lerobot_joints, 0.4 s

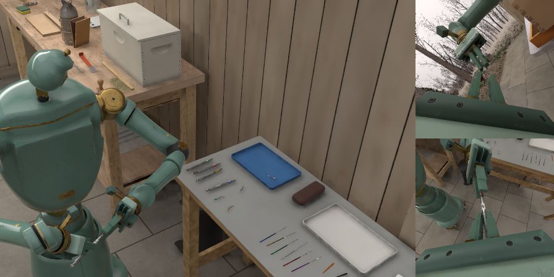R joints 90 20 -62 56 -108 115 -125, 588 -73 241, -23 64 -74, 84 51 18, 9. L joints 58 38 -65 107 28 -2 142, 552 -7 226, 50 -86 7, -27 -24 -93, 18. Torso joints 286. Camera 1563 -346 1291, -67 47 -57, 56 83 2
{"right_j1.pos": 90.3, "right_j2.pos": 20.4, "right_j3.pos": -62.2, "right_j4.pos": 56.0, "right_j5.pos": -107.8, "right_j6.pos": 114.7, "right_j7.pos": -125.1, "right_grip.pos": 8, "left_j1.pos": 57.5, "left_j2.pos": 37.5, "left_j3.pos": -65.2, "left_j4.pos": 107.0, "left_j5.pos": 28.1, "left_j6.pos": -2.2, "left_j7.pos": 142.1, "left_grip.pos": 16, "t1.pos": 286.4}

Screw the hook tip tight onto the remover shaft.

{"right_j1.pos": 90.4, "right_j2.pos": 20.4, "right_j3.pos": -62.2, "right_j4.pos": 56.1, "right_j5.pos": -107.8, "right_j6.pos": 114.7, "right_j7.pos": -125.1, "right_grip.pos": 0, "left_j1.pos": 57.4, "left_j2.pos": 37.6, "left_j3.pos": -65.2, "left_j4.pos": 107.0, "left_j5.pos": 27.6, "left_j6.pos": -1.9, "left_j7.pos": 141.5, "left_grip.pos": 0, "t1.pos": 286.4}
